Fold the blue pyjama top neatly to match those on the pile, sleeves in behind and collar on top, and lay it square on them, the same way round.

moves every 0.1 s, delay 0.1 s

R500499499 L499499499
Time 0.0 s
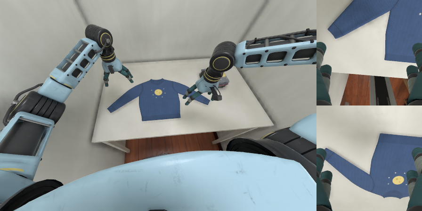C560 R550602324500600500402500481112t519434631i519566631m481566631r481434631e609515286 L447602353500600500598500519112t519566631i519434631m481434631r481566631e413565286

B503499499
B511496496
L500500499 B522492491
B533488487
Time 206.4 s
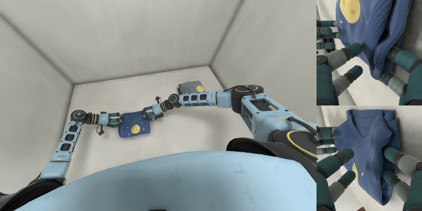C560 R481652322420558484557582511040t518472631i519528631m481528631r481471631e583577305 L443652314581557516444582489016t518519629i519487628m481486628r481513628e409604231

R502500499 L499500499i500500502m500499502r500500502
Lt500500501i500497502m500497502r500503502
R503500500 L498499499t500500501i500497502m500497502r500503502
R504500500 L498499499m500497502
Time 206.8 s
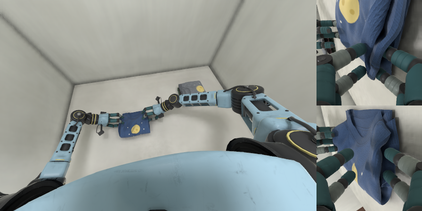C560 R481652322420558484557582511040t518472631i519528631m481528631r481471631e583577304 L442652314581557516444582489012t518516630i519488629m481488629r481512629e409604231

R505499500 L496499498500500501500t500501501i500497502r500502502
R507499500 L494499498i500498501r500502501
R509498501500500499500 L492499498500500502500
R510498501 L491498497
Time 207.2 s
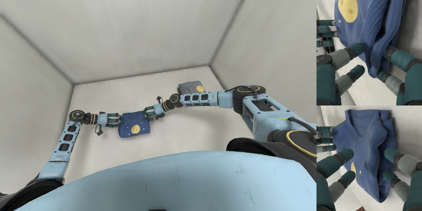C560 R483652322420558484557582511040t518472631i519528631m481528631r481471631e584577304 L441652313580558516443582489015t518517631i519486630m481486630r481514630e408603230

R511498502500500498500 L490498497499500502500
R512497502501500497500 L489497497499500502500m500499500
R512497502501500497500 L489497498499500503500
R511497502501500497500 L490497498500500503500i500499500
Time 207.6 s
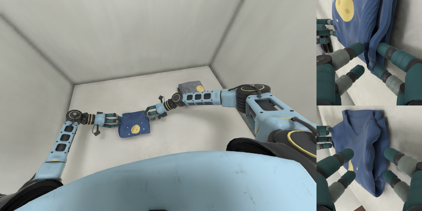C560 R487652323422560484559580512040t518472631i519528631m481528631r481471631e586575304 L437652313579560516442580488016t518517631i519486630m481485630r481514630e407603230

R508497501500500497500 L492497498500500503500t500501501i500496501m500496501r500504501
R506496501501500497500 L494497498500500503500t500511501i500486501m500487501r500514501
R504497500501499497500 L496496498500501503500
R502497500501499497500 L497495499502502504500t500508500
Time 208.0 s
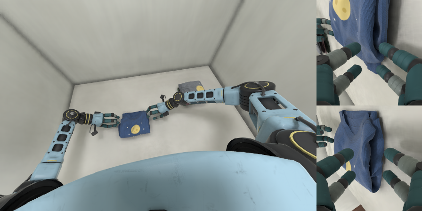C560 R490651324424563485562578513040t518472631i519528631m481528631r481471631e588572305 L434651312576563515438578488034t518525632i519476631m481476631r481524631e405601230

R501496499501500496500 L498494499504504505500
R500495499501500495500 L499493499506506506500
R500494499501500495500 L499492499509509507500
R500494500501500494500e493482511 L499491500511511507500
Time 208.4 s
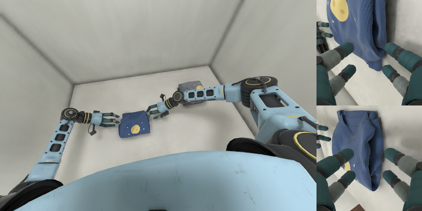C560 R490650324427566485565575513040t518472631i519528631m481528631r481471631e588569307 L433649312573566515434575495040t518528631i519472631m481472631r481528631e403601229

R500494500501500494500e491480512 L500491500512513508500
R500494500501500494500 L500491500513514509500
R500494500501500494500 L500490499514515509500
R500494499501500493500 L500490499514516509500
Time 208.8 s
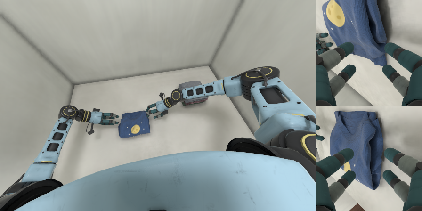C560 R490648324431571486570570514040t518472631i519528631m481528631r481471631e585563310 L433646312569571514428567515041t518528631i519472631m481472631r481528631e401599229

R500495499501499493500 L500491499514516510500e496497501
R501495500501500493500 L500492499514517510500
R501496499502500493500 L501493499513517509500
R500496499502500494500 L501493500511516509500
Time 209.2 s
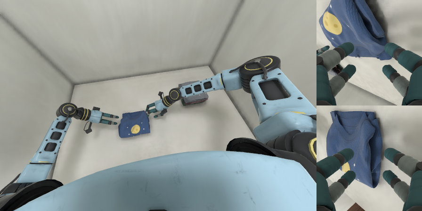C560 R490647324437577487575564515040t518472631i519528631m481528631r481471631e581556314 L433643312563577513426554540041t518528631i519472631m481472631r481528631e400598228

R500497499501500494500 L500495500509515508500
R500497500501499494500 L500496500508514508500
R500498499501499494500e489491504 L501497499507514508500
R500498499501500494500 L501498499507515508500
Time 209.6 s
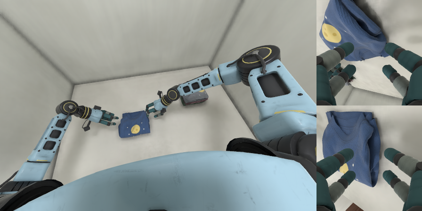C560 R490646324443581488579559516040t518472631i519528631m481528631r481471631e577550316 L433642313558581511430542558041t518528631i519472631m481472631r481528631e398596230

R500498499501500495500e490495503 L502498499507515508500
R499498499501500495500 L502498500507516507500
R499499499501500495500e492496502 L502499500507517507500
R499499499501500495500 L502499500507517507500
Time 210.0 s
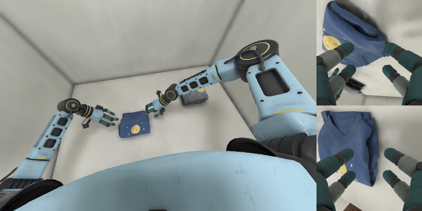C560 R490645324448585489583553517040t518472631i519528631m481528631r481471631e573547317 L433642313552585508439530573041t518528631i519472631m481472631r481528631e396595231

R499499499501500495500e491496502 L502499499508518507500
R499499499502500495500e491496502 L502498499508518507500e498499503
R498498499502500495500 L503498499508519507500
R498498499502500495500e493498501 L503498500508520507500e500499507
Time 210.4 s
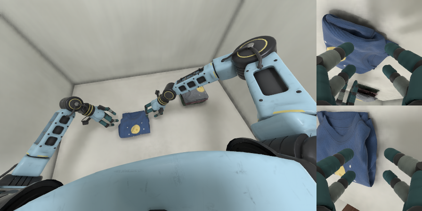C560 R489645324453588490586548517040t518472631i519528631m481528631r481471631e570545318 L433641313546589506454519587041t518528631i519472631m481472631r481528631e395594233

R499499499501500495500 L503499500508520507500
R498499498501500495500e494501501 L503499500508520507500e500499506
R499499498501500495500 L503499500508520507500
R498499498501500495500e494502501 L503499500508521506500e500499506
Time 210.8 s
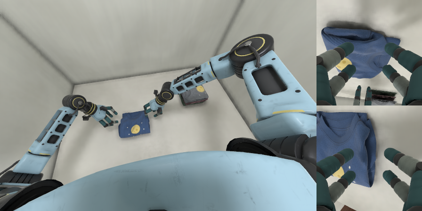C560 R489645324458590491589543518040t518472631i519528631m481528631r481471631e568544318 L434641313540592504474507596041t518528631i519472631m481472631r481528631e395593235

R498499498501500495500 L503498500508521506500e496495507
R498499499501500495500e494504500 L504499499507521506500
R498499499501500495500 L503499500507520506500
R498499498501500495500e497505500 L503499500507520505500
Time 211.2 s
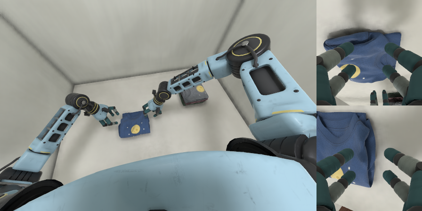C560 R488645324464593492591537518040t518472631i519528631m481528631r481471631e566544319 L435641313534594503499497600041t518528631i519472631m481472631r481528631e394592237

R498499498501500496500 L504499500508520504500
R498499498501500496500e498506500 L503499500508520504500
R498500499501500496500e497507500 L503499499507520504500
R498499499501500496500e496506500 L503499499506519504500
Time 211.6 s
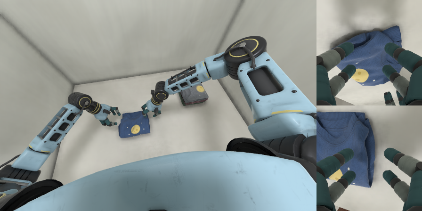C560 R487645324469595493593532519040t518472631i519528631m481528631r481471631e564545319 L435641313530595504523489597041t518528631i519472631m481472631r481528631e393591239

R498499499501500496500 L504499499506518504500
R498499499501500496500 L504499500506518504500
R498500498501500496500 L503499500506517503500
R498500498501500496500 L503499500505517503500
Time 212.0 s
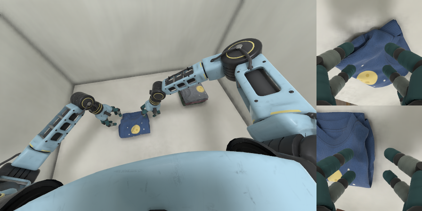C560 R486645324473596494594527519040t518472631i519528631m481528631r481471631e563547319 L436642313526596504544484589041t518528631i519472631m481472631r481528631e393590240

R498500499501500496500 L503500499505517503500
R499500499501500496500 L503501499505517503500
R498500499501500497500 L503502500505517503500
R499500498501500497500 L503503500504518503500
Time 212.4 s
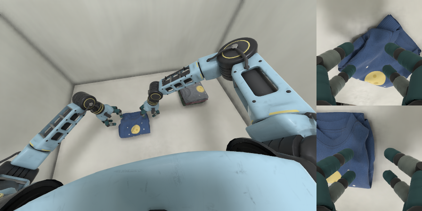C560 R485646323478597495595523519040t518472631i519528631m481528631r481471631e559547319 L437642314524597505561481577041t518528631i519472631m481472631r481528631e392589241

R499500499501500497500 L504503500503519504500
R498501499501500497500 L504503500503519504500
R498501499501500497500 L504504500503519505500
R498501498501500497500 L504504499503519505500
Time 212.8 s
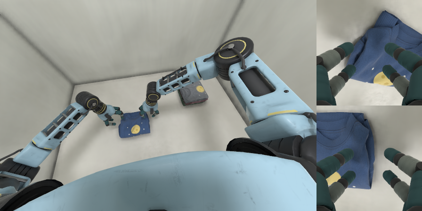C560 R485646323481598496596519519040t518472631i519528631m481528631r481471631e557546319 L438643314520598504577481561041t518528631i519472631m481472631r481528631e392588243

R498501498501500497500 L504504500503519504500
R499501498501500497500 L504505499503519504500
R499502499501500497500 L503505500502518504500
L503504500502516504500
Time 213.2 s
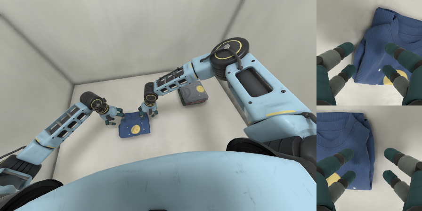C560 R484646323485599497597515520040t518472631i519528631m481528631r481471631e554546319 L439645314516599503590484541041t518528631i519472631m481472631r481528631e393588245

R499501499500500498500 L503503500502514503500
L503502500502512502500
R499500498500500499500 L502502499501509502500e503504503
R500500498501500499500 L502502499500507502500
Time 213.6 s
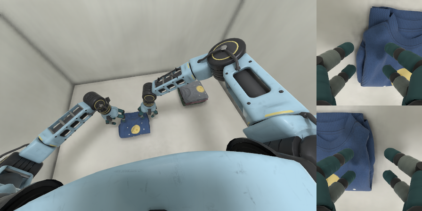C560 R484647323487599497597513520040t518472631i519528631m481528631r481471631e552547319 L439647314513599503596486526041t518528631i519472631m481472631r481528631e393588246

R500500499 L502501499500505501500
hold
L501500499
R501500499
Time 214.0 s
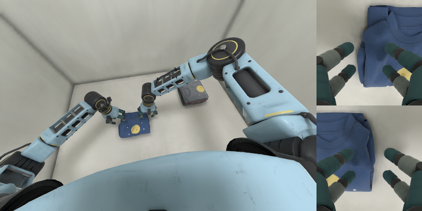C560 R483647323488599498597512520040t518472631i519528631m481528631r481471631e551546319 L440647314512599502597488520041t518528631i519472631m481472631r481528631e394588247

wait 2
R501501499t500497500i500503500m500503500r500498500 L501501499t500503500i500497500m500497500r500503500
R500503499500500501500 L501503499501501500500
R500507500499500502500 L502507500501501498500
R500510500499500503500m500501500 L502510501501500497500
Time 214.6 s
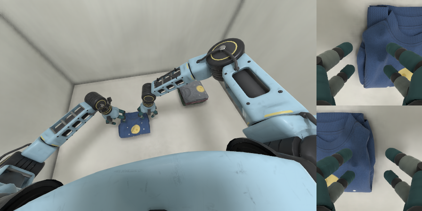C560 R483647323488599498597513520044t518469631i519530631m481530631r481470631e551547319 L440647314512599502597487520045t518531631i519470631m481470631r481530631e394589247

R500512500499500503500 L502512501501500497500
R499513500500500503500 L502512501501500497500
R499513499500500503500 L502512500
R500512499 L502512500
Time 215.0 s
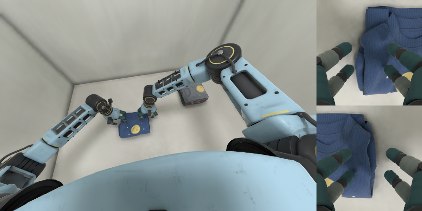C560 R483652323485599496597516520045t518469631i519530631m481531631r481470630e552550318 L440652315516599503597484519046t518531631i519469631m481469631r481531631e394589246

R500511499e501513498 L503512499
R500511499e500514498 L502511499
R500511499e499513498 L502511499
R500511499e498512498 L502510499
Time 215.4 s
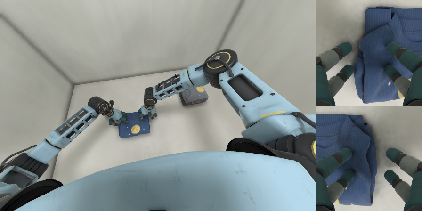C560 R482656323483599496597517520045t518469631i519530631m481531631r481470630e552554318 L441656315517599503597483519046t518531631i519469631m481469631r481531631e396591246

R500509499e499511498 L502509499
R500508499e502513497 L501508500
R500506499e503513497 L501506500
R501505499 L501504499
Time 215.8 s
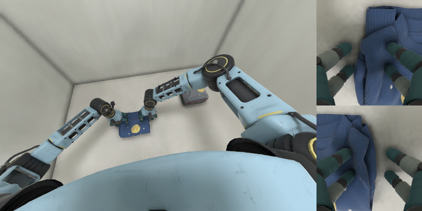C560 R482659323483599496597517520045t518469631i519530631m481531631r481470630e552558317 L441659315517599503597483519046t518531631i519469631m481469631r481531631e397592246

Rr500499501
hold
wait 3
R499501499500500501500t500505500i500496500m500495500r500505500 L502501500500500499500t500494500i500505500m500505500r500495500
R497501498 L504501500500500498500
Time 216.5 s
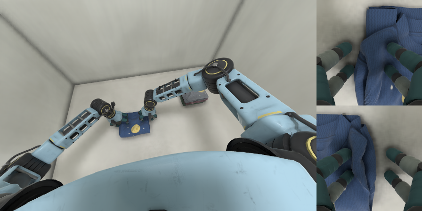C560 R482660323483598496597517520045t518469631i519530631m481531631r481469631e552560317 L441660315517599504597483519046t518531631i519469631m481469631r481531631e397592246

R496502498500500502500t500505500i500496500r500505500 L505501500500500497500t500494500i500505500m500505500r500495500
R496502498499500502500t500505500i500496500m500495500r500505500 L505501500t500494500i500505500m500505500r500494500
R497502498499500502500t500505500i500496500m500496500r500505500 L505502500501500498500t500494500i500505500m500505500r500494500
R497502498499500502500t500505500i500496500m500496500r500505500 L505502500501500498500t500494500i500505500m500505500r500494500
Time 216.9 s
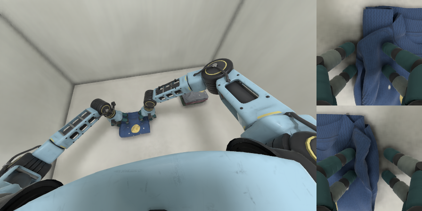C560 R481660323481598496596519520036t518475631i519527631m481526631r481474631e552561317 L442660315519598504596481520034t518524632i519473631m481474631r481526631e397592246

R497502498500500502500t500505500i500496500m500496500r500505500 L505502500t500494500i500505500m500505500r500494500
R496502498500500502500t500505500m500496500r500505500 L505502500500500498500t500494500i500505500m500505500r500494500
R496502498500500502500t500505500i500496501m500496500r500505500 L505502500500500498500t500494500i500505500m500505500r500494500
R497502498499500502500t500505500i500501501m500496501r500505500 L504502500500500498500t500494500i500505500m500505500r500494500
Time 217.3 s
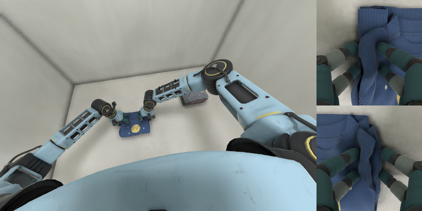C560 R479660323479598496596521520026t518481631i519523630m481521631r481479631e552562317 L443660316521598504596479519021t518516632i519479631m481480631r481521631e397593247

R497502498499500502500t500505500m500496500r500505500 L504502500500500498500t500493499i500505500m500505500r500494500
R497503498499500502500t500505500m500495500r500505500 L504502500501500498500t500493499i500505500m500505500r500494500
R497503498500500502500t500505500m500495500r500505500 L504502500501500498500t500494500i500505500m500506500r500494500
R496504498500500502500t500505500m500495500r500505500 L504503500501500498500t500495500i500505500m500506500r500494500
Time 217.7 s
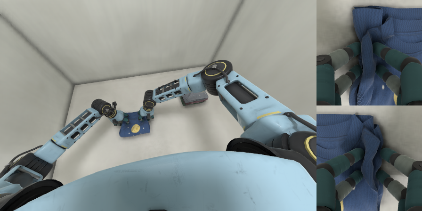C560 R478660323477597495595523519020t518486631i519523631m481517631r481484631e552562317 L445660316523597504595476519009t518509631i519484631m481484632r481516632e398593247

R497504498499500502500t500506500m500495500r500505500 L504503500t500494499i500506499m500507499r500494499
R497504498t500506500m500494500r500505500 L503503500500500499500t500493499i500507499m500508499r500499499
Rt500506500m500494500r500505500 Lt500496499m500503499
Rt500507499m500493499r500506499 L502503499t500487493i500521491m500521490r500480491
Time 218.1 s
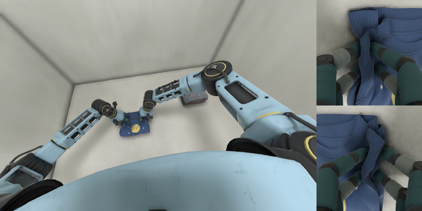C560 R477660323476597495595525519015t518492632i519523631m481513632r481487631e552563317 L446660317525597505595474519004t518506632i519485632m481486632r481513632e398593247

Rt500507499m500495499r500506499 Lt500475484i500537477m500537477r500463478
Rt500503499i500499500m500495498r500503499 Lt500468475i500546462m500545463r500455464
Rt500514492i500480493m500477488r500521489 L501503499
Rt500525483i500463482m500461474r500536476 Lt500469476i500545463m500543464r500457465
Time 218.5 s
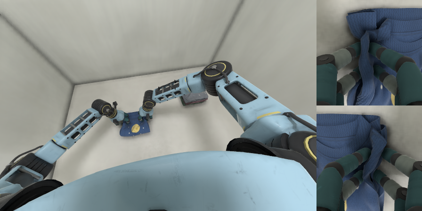C560 R476660323475597495595525519011t518496632i519523631m481512632r481489632e552563317 L446660317525597505595474519001t518504631i519487632m481490631r481510630e398593247

R501504499t500530477i500457471m500454461r500544463
Ri500460473m500455462
hold
hold
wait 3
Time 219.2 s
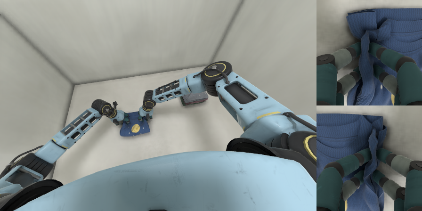C560 R476660323475597494595526519001t518499630i519516629m481510631r481491631e552563317 L446660317525597505595474519001t518504631i519487631m481490631r481510630e398593247

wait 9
R501503499 L501502499
R501502499 L501501499
R501500499 L501499499
R501498499 L500497499
R502496499 L500495499
R502494499 L501494499
R502492499 L501492499
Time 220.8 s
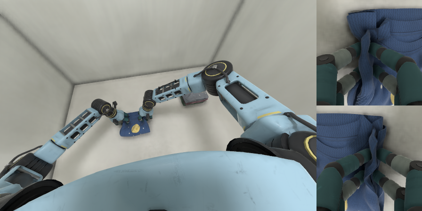C560 R477659322475597494595525519001t518499630i519516629m481510631r481491631e553562316 L446659316525597505595474519001t518504631i519487631m481490631r481510630e398593246

R501491499 L501491499
R501490499 L500490499
R501490499 L500490498
R501489499 L500489498499500500500
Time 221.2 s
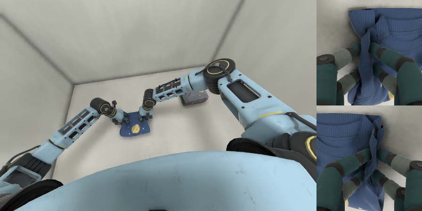C560 R477657322475597495595525519001t518499630i519516629m481510631r481491631e554561317 L446656316525597505595474519001t518504631i519487631m481490631r481509630e397592246

R501489499499500500500 L501489498
R501488499497500500500 L501488499498500499500
R501487498496500500500 L501487499497500499500
R502486498496500499500 L501486498496500499500
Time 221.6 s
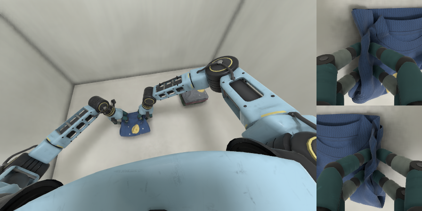C560 R477653322475597494595525519001t518499630i519516629m481510631r481491631e555559317 L446653316525597504595474519001t518504631i519487631m481490631r481509630e396591246

R502486498496500499500 L501486498496500499500
R502486497496500499500 L501486497495500499500
R501487497496500499500 L500486497495500499500
R501488498496500500500 L501487498496500499500
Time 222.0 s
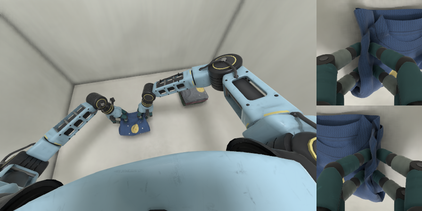C560 R477648321476597489595525518001t518499630i519516629m481510631r481491631e556557318 L446648315527596500594474521001t518504631i519487631m481490631r481509630e396590248

R501491499497500500500 L501491498497500500500
R502494499498500500500e500496501 L501494499498500500500
hold
R501498498499500500500 L500498499
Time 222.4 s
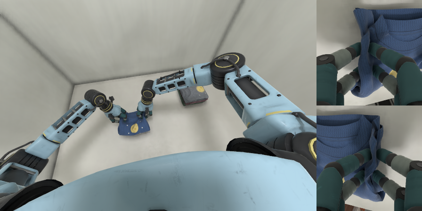C560 R477645321477596485595526517001t518499630i519516629m481510631r481491631e557556318 L446645314527596496594474522001t518504631i519487631m481490631r481509630e395589249

hold
hold
L501499499
hold
hold
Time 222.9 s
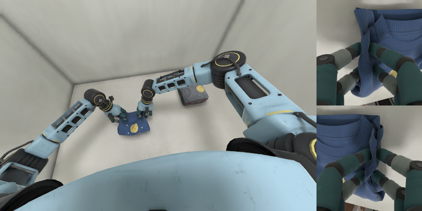C560 R477645321477596485595526517001t518499630i519516629m481510631r481491631e557555318 L446644314527596495594474522001t518504631i519487631m481490631r481509630e395589249

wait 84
R502498500 L501499499
R502498501500499500500 L502498499500499500500
R503496502500498500500 L503496499500498500500
R504495503500496500500 L504495499500496500500
R505494504500495500500 L506493499500495500500
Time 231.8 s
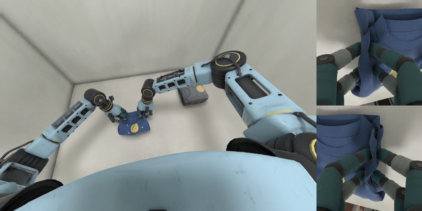C560 R478644321477596484595526517001t518499630i519516629m481510631r481491631e557555318 L446644314527596496594474523001t518504631i519487631m481490631r481509630e395589249

R506492506500493500500 L508492498500493500500
R508491508500492499500 L510491498500492500500
R509489509500491499500 L512490498500491500500
R510488511501489499500 L514488498500489500500
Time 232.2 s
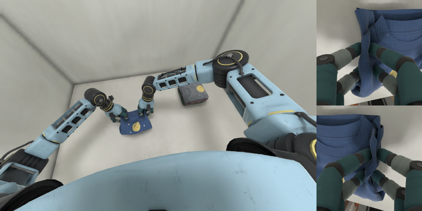C560 R479642323479596483594525524001t518499630i519516629m481510631r481491631e558554318 L449642314528596498592474530001t518504631i519487631m481490631r481509630e396589249

R510487512501488500500 L516487498500488500500
R511486513500486500500 L517486499499486500500
R511486514500485499500 L519486499499485500500
R512486515500484499500 L520486499500484500500e511508504
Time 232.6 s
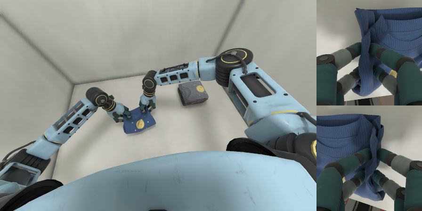C560 R483638327482596481590525537001t518499630i519516629m481510631r481491631e560553318 L453638314527596501587475542001t518504631i519487631m481490631r481509630e397590249

R512486515501484499500 L521486499500484501500
R512487515501484499500 L522487499500484500500
R512488514501483499500 L522488499499484500500
R511488514500483499500 L523488499500483500500
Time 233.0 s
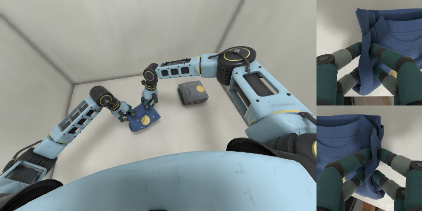C560 R487633333487597478580523555001t519499630i519516629m481510631r481491631e560551318 L461633314526596507577475559001t517504631i519487631m481490631r481509630e401593251

R510489514501483499500 L523489500500483500500
R510490514501483499500 L524489500500484500500
R510490513501483499500e495495500 L523491500499484500500
R509491513501484500500e493496501 L524491500499484500500
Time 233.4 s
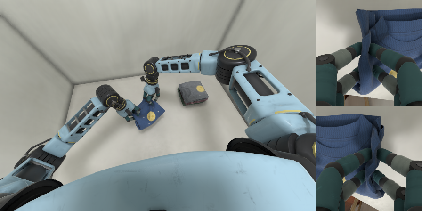C560 R490630338493597476568522570001t519499630i519516629m481510631r481491631e559550319 L469629315524596511564475573001t517504631i519487631m481490631r481509630e406596254

R509491512501484500500e493495501 L524491501500483500500t502469477
R509492512501484499500 L525492502500483500500e519504513
R509493512501483499500 L525493502500483500500e515499516
R508494511501483499500r500542464 L525493502500484500500e513495519
